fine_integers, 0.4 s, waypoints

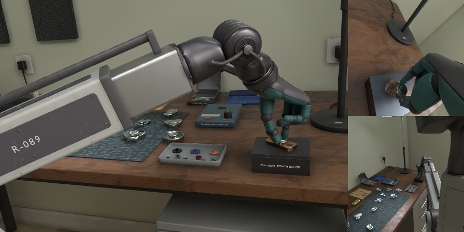R 506 -469 67, 0 1 -100, 81 -58 0, 4, tips 8 31 122, 21 62 123, 7 37 87, -9 32 79, -18 32 70. Base. Camera -171 -635 348, 81 50 -31, 49 -86 -10
50599,-46936,6689,-27865,-14360,-103,410,799,3072,12222,2127,6232,12253,659,3731,8650,-920,3204,7934,-1812,3239,6960,0,0,0

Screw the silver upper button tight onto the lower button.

50594,-46924,6555,-27860,-14347,-90,347,1552,2698,12202,1568,6738,12231,658,3723,8651,-920,3208,7938,-1803,3246,6979,17,-6,1
